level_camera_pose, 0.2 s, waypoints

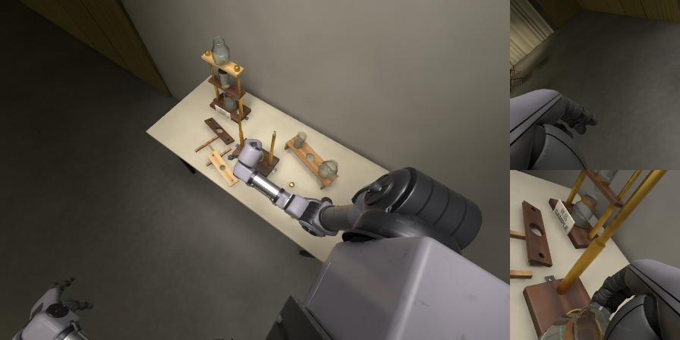R -27 791 419, -1 100 0, 4 0 100, 47, tips 15 14 124, 23 76 126, 5 76 126, -13 69 122, -33 70 109. L -600 737 -144, 0 100 0, 81 0 -59, 96, tips 15 12 123, 26 -105 124, 5 -106 125, -16 -106 122, -40 -102 103. Base. Camera 932, 0 92 39, 100 0 0
R493698355499600500504500600047t500500500i500500500m500500500r500500500l500500500 L350684214500600500581500441096t500500500i500500500m500500500r500500500l500500500 B500500500

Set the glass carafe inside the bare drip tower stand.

R496696362500600500521500598032t501511499i500495500m500496499l500501500
